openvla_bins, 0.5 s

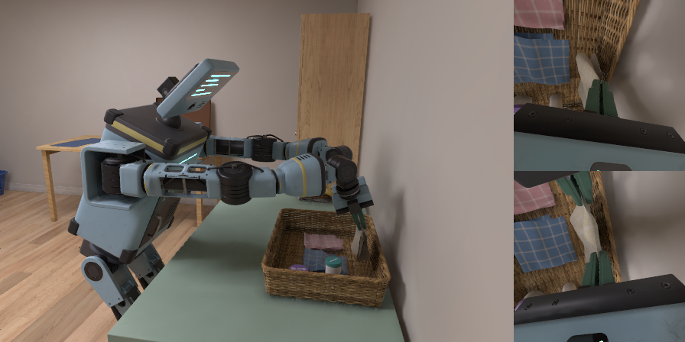R 324 168 1147, 39 84 39, 92 -30 -26, 3. L 341 148 1239, 30 95 -6, 91 -31 -27, 3. Base. Camera 622, 1 -97 -25

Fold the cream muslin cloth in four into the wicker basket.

137 142 138 127 129 121 2 136 142 138 127 131 121 2 128 128 128
